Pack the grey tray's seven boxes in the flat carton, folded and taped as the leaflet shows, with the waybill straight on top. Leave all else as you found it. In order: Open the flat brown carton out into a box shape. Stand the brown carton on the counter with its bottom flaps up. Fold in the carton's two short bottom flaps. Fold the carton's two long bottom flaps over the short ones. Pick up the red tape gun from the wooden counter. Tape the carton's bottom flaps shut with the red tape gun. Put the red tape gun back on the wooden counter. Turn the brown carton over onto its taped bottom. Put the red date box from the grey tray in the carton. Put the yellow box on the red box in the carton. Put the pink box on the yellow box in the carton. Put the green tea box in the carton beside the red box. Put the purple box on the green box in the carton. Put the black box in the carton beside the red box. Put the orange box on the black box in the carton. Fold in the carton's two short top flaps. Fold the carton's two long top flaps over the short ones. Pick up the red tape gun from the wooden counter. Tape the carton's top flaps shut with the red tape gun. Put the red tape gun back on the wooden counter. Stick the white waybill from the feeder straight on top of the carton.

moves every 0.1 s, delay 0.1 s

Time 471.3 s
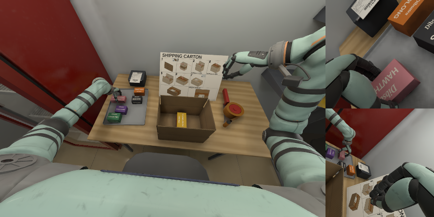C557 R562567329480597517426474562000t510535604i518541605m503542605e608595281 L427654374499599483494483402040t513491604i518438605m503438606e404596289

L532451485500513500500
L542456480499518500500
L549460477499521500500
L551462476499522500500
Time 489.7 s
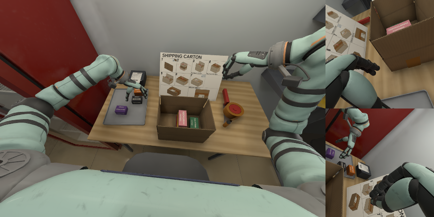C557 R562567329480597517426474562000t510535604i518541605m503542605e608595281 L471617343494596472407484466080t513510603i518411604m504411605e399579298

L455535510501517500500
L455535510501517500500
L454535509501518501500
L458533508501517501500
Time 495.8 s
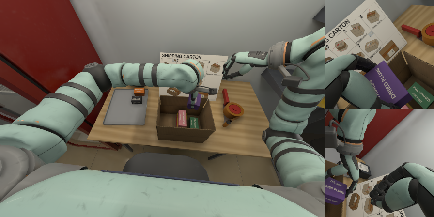C557 R562567329480597517426474562000t510535604i518541605m503542605e607595281 L543602326518596480476484404066t513497605i518419605m504418605e452564322

L524541493501489499500
L507553497
L499558499
L497558500
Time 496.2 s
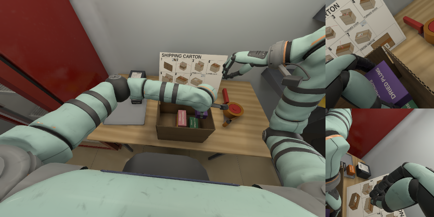C557 R561567329480597517426474562000t510535604i518541605m503542605e607595282 L553621324521596483489485402066t513497605i518419605m504418605e466572317

L498550499
L499540498
L499529498
L498519499
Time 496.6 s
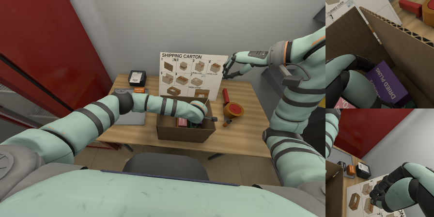C557 R562567329480597517426474562000t510535604i518541605m503542605e607595281 L553642324521596483489485402066t513497605i518419605m504418605e467584312

L498509500500500500500
hold
hold
hold
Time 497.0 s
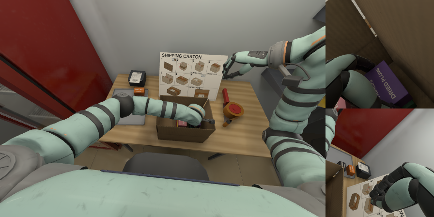C557 R561567329480597517426474562000t510535604i518541605m503542605e607595281 L553646324521596483489485402066t513497605i518419605m504418605e467587310

hold
hold
L498498498
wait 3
Lt501492500i499506501m500503500
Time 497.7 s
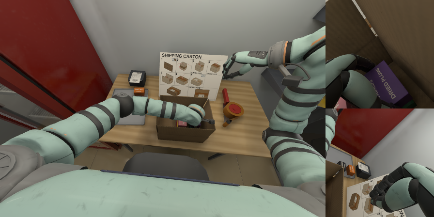C557 R561567329480597517426474562000t510535604i518541605m503542605e607595281 L552646324521596483489485402066t513497605i518419605m504418605e467587310

Lt499500500i500501500m500501500
Lt500501500i500499500m500499500
Lt500501500i500498500m500498500
Lt500501500i500497500m500497500
Lt500502500i500497500m500497500
Lt500511499i500494499m500494500
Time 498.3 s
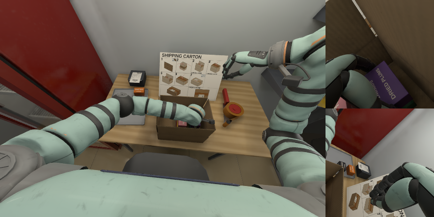C557 R561567329480597517426474562000t510535604i518541605m503542605e607595281 L552646324521596483489485402071t513500604i518416605m504416605e467587310

Lt500510499i500496499
Lm500497500
hold
hold
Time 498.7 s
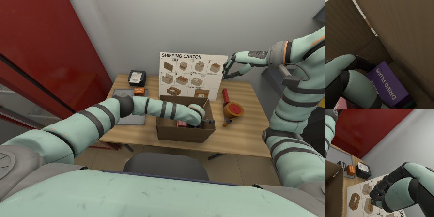C557 R561567329480597517426474562000t510535604i518541605m503542605e607595281 L552646324521596483489485402080t513509604i518411604m504411605e467587310

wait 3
L499487499
L499467499e498483509
L499451500e498475513
L499442499e499471514
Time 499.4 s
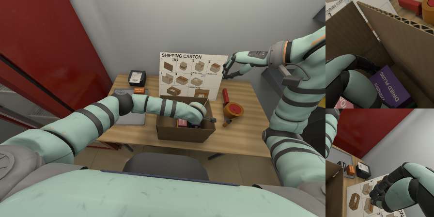C557 R561567329480597517426474562000t510535604i518541605m503542605e607595281 L552640324521596483489485402080t513510603i518411604m504411605e466584312

L496438500500501500500
L492438502500503501500
L480451509502509503500
L462471519504517505500
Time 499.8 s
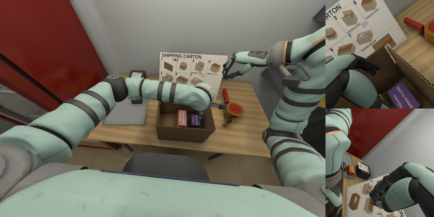C557 R561567329480597517426474562000t510535604i518541605m503542605e607595281 L551614325520596483487485402080t513510603i518411604m504411605e464570319

L449486526504523506500
L444495528504525506500
L443498528505524507500
L445499527506524507500
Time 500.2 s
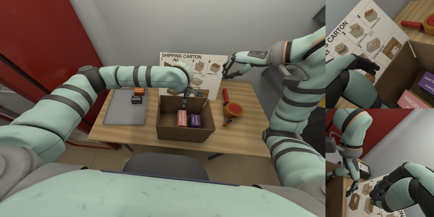C557 R561567329480597517426474562000t510535604i518541605m503542605e607595281 L531606335508599485458490410080t513510603i518411604m504411605e443566321

L446499527505525507500
L446499527505525507500
L445500527505524506500
L445501527505524506500
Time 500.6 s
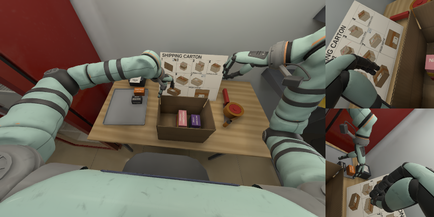C557 R562567328480597517426474562000t510535604i518541605m503542605e607595281 L507606348493600493428491431080t513510603i518411604m504411605e421565316

L448508525505524506500
L453520523505522506500
L459532520505519506500
L465540517504516505500
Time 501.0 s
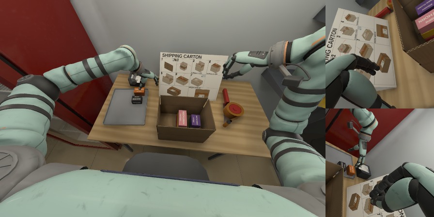C557 R562567329480597517426474562000t510535604i518541605m503542605e608595281 L486610358486599503411489456080t513510603i518411604m504411605e408567310

L469544515504514504500
L470545514504514504500
L470545514504514504500
L470545514504514504500
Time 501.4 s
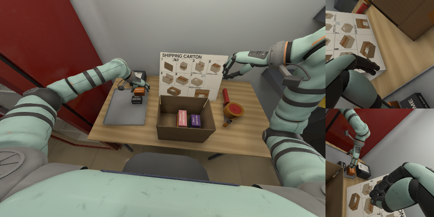C557 R562567329480597517426474562000t510535604i518541605m503542605e607595281 L469631368481597514403484480080t513510603i518411604m504411605e406576305

L476534510503510504500
L489515504502505502500
hold
hold
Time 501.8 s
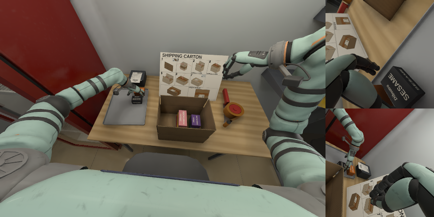C557 R562567328480597517426474562000t510535604i518541605m503542605e608595281 L459645372480596520402481494080t513510603i518411604m504411605e409583304

hold
hold
L501498499
hold
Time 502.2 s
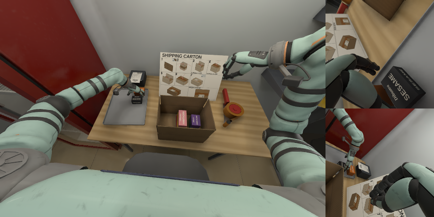C557 R562567329480597517426474562000t510535604i518541605m503542605e607595281 L459645373480596520402481494080t513510603i518411604m504411605e409583304

L501498499
hold
L500498499
hold
L500508499
L500524499
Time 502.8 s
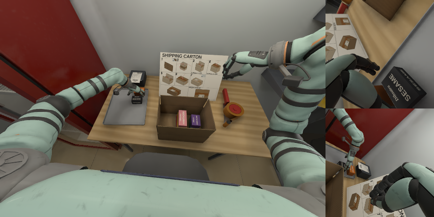C557 R562567328480597517426474562000t510535604i518541605m503542605e608595281 L460645373480596520402481494080t513510603i518411604m504411605e409583304

L500530499
L500523499
L500512499
L500504498
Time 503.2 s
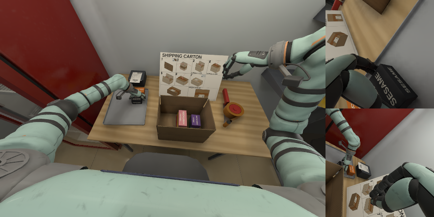C557 R562567329480597517426474562000t510535604i518541605m503542605e608595281 L460655373480596520402481494080t513510603i518411604m504411605e414588303

hold
hold
hold
hold
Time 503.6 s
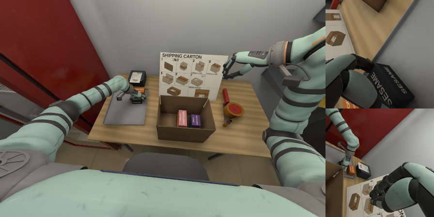C557 R562567329480597517426474562000t510535604i518541605m503542605e608595281 L460658373480596520402481494080t513510603i518411604m504411605e414589303

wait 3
L499498499t500496501i500509501m500505500
hold
L500499499t500496501i500508501m500505500
Lt500494500i500506500m500505500
Lt500499500i500506500m500505500
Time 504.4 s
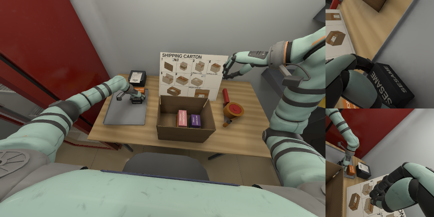C557 R562567329480597517426474562000t510535604i518541605m503542605e608595281 L460658373480596520402481494077t513507604i518419605m504415605e414589303

Li500501500m500505500
Lm500505500
Lm500505500
Lm500501500
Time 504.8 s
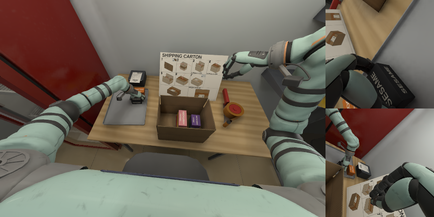C557 R562567329480597517426474562000t510535604i518541605m503542605e608595281 L460658373480596520402481494073t513507604i518421605m504420605e414589303

Lt500491502i500506501m500501500
Lt500484502i500510501m500503500
Lt500479502i500513501m500506500
Lt500481502
Lt500483501i499513500m500507499
Lt500484501
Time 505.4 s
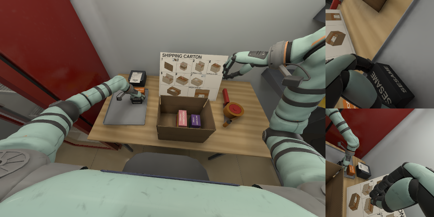C557 R562567329480597517426474562000t510535604i518541605m503542605e608595281 L460658373480596520402481494068t513503605i518422605m504421605e414589303

Lm500507500
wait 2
L500487499
L500466499500499500500
L506450495500495500500
L514445488500490500500
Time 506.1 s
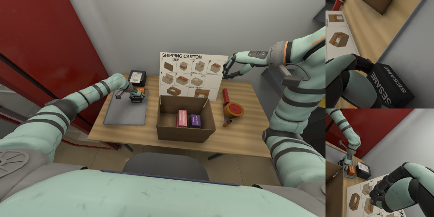C557 R562567328480597517426474562000t510535604i518541605m503542605e607595281 L460651372480596520402481493068t513502605i517422605m504422605e411586303

L521445482500485500500
L527446477499480500500
L530447475499477500500
L532447475500477499500
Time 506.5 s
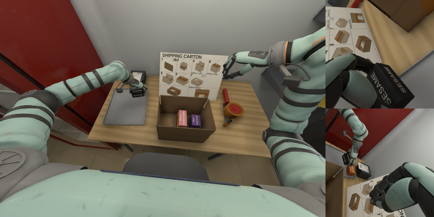C557 R562567328480597517426474562000t510535604i518541605m503542605e608595281 L468628366475596516406480472068t513502605i517422605m504422605e404574304

L533449474499476499500
L535452472499474500500
L538462469500471500500
L542476466500468499500e540478524
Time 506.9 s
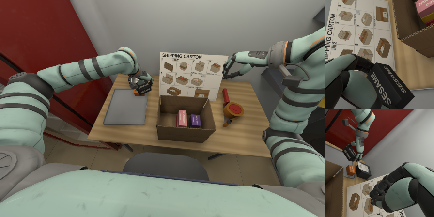C557 R562567329480597517426474562000t510535604i518541605m503542605e608595281 L482607354471596505423480440067t513502605i517422605m504422605e408562311

L545486464500466499500e552477525
L545493463499466500500e559474522
L544501464500467500500
L541510466500468500500
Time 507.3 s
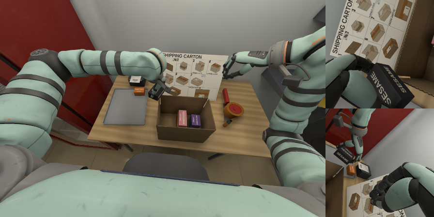C557 R562567329480597517426474562000t510535604i518541605m503542605e607595281 L501600338473596491462480410067t513502605i517422605m504422605e429551321

L530526474500475499500
L515543486500487499500
L504554495500496499500e511542498
L498557499e503550495
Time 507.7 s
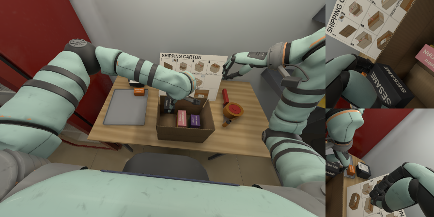C557 R561568329480597517426474562000t510535604i518541605m503542605e606596281 L514610328477596483495481402067t513502605i517422605m504422605e450549324

L497558500
L498558499
L499553498
L499544499
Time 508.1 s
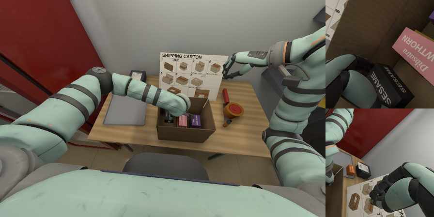C557 R562567329480597517426474562000t510535604i518541605m503542605e607595281 L515639327477596482496480402067t513502605i517422605m504422605e453569320

L499533499
L498523499
L498513500
L498505500
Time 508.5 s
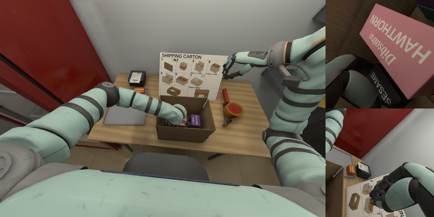C557 R562567329480597517426474562000t510535604i518541605m503542605e607595281 L515655328477596482496480402067t513502605i517422605m504422605e453580317

hold
hold
hold
Lt500493501i500507501m500504500
Lt500499500i500501500m500501500
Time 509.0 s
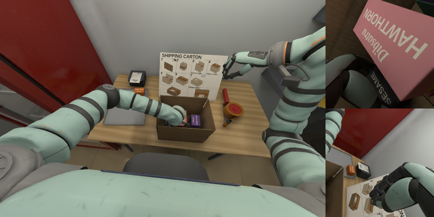C557 R562567329480597517426474562000t510535604i518541605m503542605e607595281 L514656328478596482496481402068t513502604i517422605m504421605e453581316

Lt500501500i500499500m500499500
Lt500501500i500498500m500498500
Lt500502500i500498500m500497500
Lt500502500i500497500m500497500
Lt500506499i500491499m500491500
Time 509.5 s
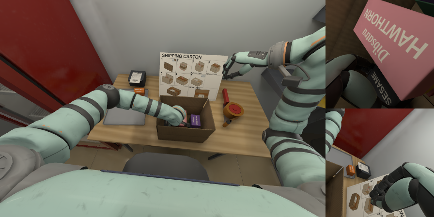C557 R562567329480597517426474562000t510535604i518541605m503542605e607595281 L514656328478596482496481402073t512505604i518419605m504419606e453581316

hold
hold
hold
hold
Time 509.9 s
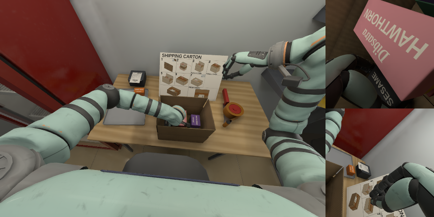C557 R562567329480597517426474562000t510535604i518541605m503542605e607595281 L514656328478596482496481402080t512511603i518410604m503411606e453581316

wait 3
L499487499
L499468499
L499451499
L499442499
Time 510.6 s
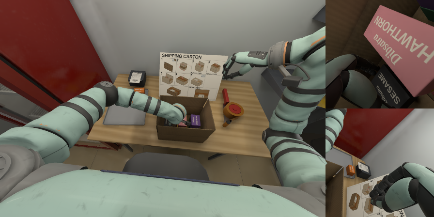C557 R562567329480597517426474562000t510535604i518541605m503542605e607595281 L514650328478596482496481402080t512511603i518410604m503411606e452577318

L499438499
L499436498
L496438503500502501500
L490443511500508501500
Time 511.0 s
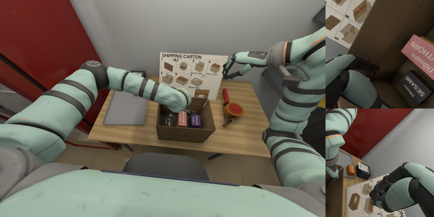C557 R562567329480597517426474562000t510535604i518541605m503542605e607595281 L514624327479596483496481402080t512511603i518410604m504411606e450559323

L480457523501516501500
L469479536502525501500
L461494543503530502500
L458499546504532502500
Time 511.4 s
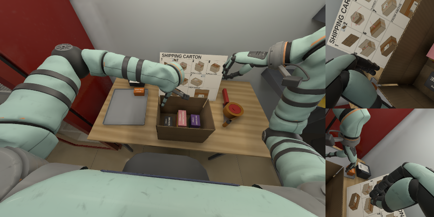C557 R561568329480597517426474562000t510535604i518541605m503542605e606595281 L506607338474596490473483405080t512511603i518410604m504411606e436552323

L459502545504532501500
L461506544504531501500
L464514541504529501500
L467526537504527501500
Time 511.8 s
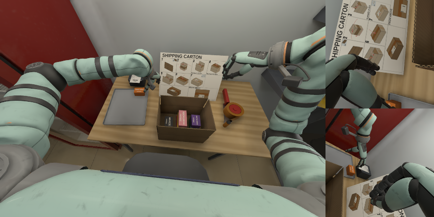C557 R562567329480597517426474562000t510535604i518541605m503542605e608595281 L489608359472596508432486428080t512511603i518411604m504410606e416560315

L470534533503524501500
L472538531503522501500
L473540530503521500500
L473541530503521500500
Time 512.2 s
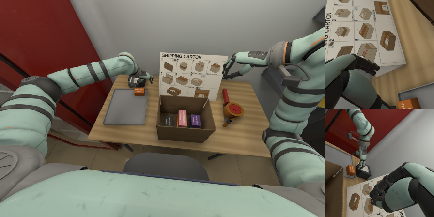C557 R562567329480597517426474562000t510535604i518541605m503542605e607595281 L476622375476594522410487458080t512511603i518411604m504410606e410568310

L473540530503521501500
L474540530503521501500
L481531522502516500500
L492516508
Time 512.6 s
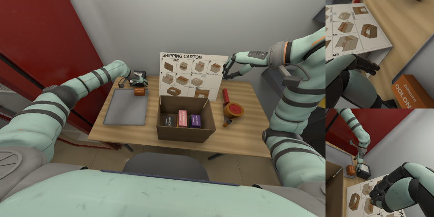C557 R562567329480597517426474562000t510535604i518541605m503542605e608595281 L464640389484593532402487488080t512511603i518411604m504411606e418578311

L499503500501501501500
L501499497501500501500
hold
hold
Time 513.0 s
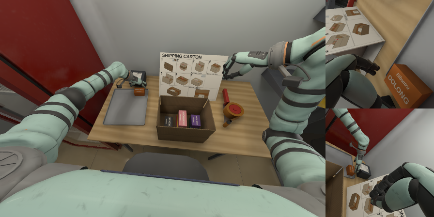C557 R562567328480597517426474562000t510535604i518541605m503542605e607595281 L462644391486593534401487495080t512511603i518411604m504411606e422581311

hold
hold
L501498499
hold
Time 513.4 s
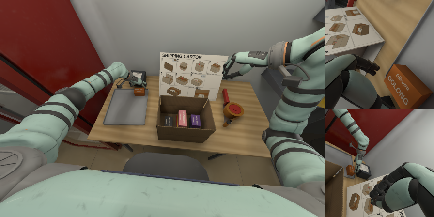C557 R562567329480597517426474562000t510535604i518541605m503542605e607595281 L462644392486593534401487495080t512511603i518411604m504411606e422581311

hold
hold
hold
L500516499
L500532499
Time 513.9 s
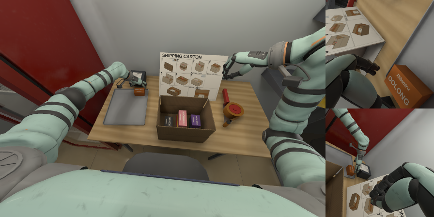C557 R562567328480597517426474562000t510535604i518541605m503542605e607595281 L462644392486593534401487495080t512511603i518411604m504411606e422581312

L500528499
L500517498
L500508498
hold
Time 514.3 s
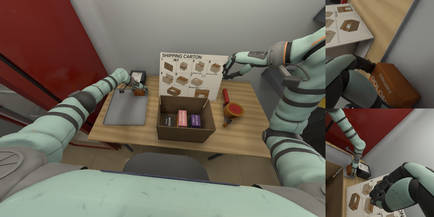C557 R562567328480597517426474562000t510535604i518541605m503542605e607595281 L462655392486593534401487495080t512511603i518411604m504411606e430586311

hold
hold
Lt501499500
hold
hold
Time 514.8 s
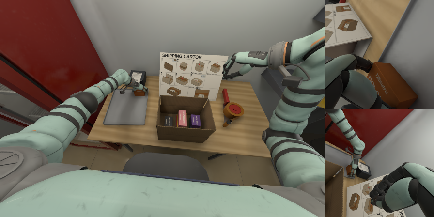C557 R562567329480597517426474562000t510535604i518541605m503542605e607595281 L462656392486593534401487495080t513511603i518411604m504411606e431586312

L499498498
hold
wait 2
Lt500492502i500503501m500503500
Lt499490501i500505501m500505499
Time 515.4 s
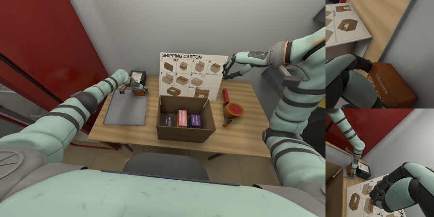C557 R562567328480597517426474562000t510535604i518541605m503542605e607595281 L462656392486593534401487495080t513510603i518411604m504411606e431586312

Lm500504500
Lt500498500i500501500m500505500
Lm500506500
Lt500500501i500501501m500501500
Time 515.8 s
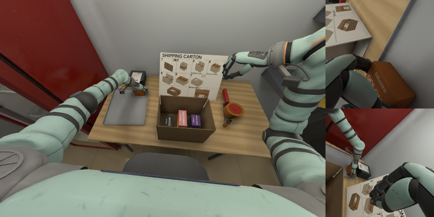C557 R562567328480597517426474562000t510535604i518541605m503542605e607595281 L462656392486593534401487495075t513503604i518414605m504415605e431586312

Lt500489501i500507501
Lt500481501i500511502m500501500
Lt500476500i500513502m500504500
Lt500480500m500507501
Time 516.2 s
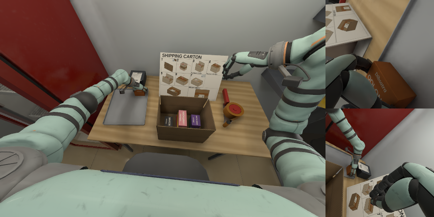C557 R562567328480597517426474562000t510535604i518541605m503542605e607595281 L462656392486593534401487495073t513501604i518416605m504415605e431586312

Li499512502
Lt501483500
L500494498
L500476498
L502457497500499500500
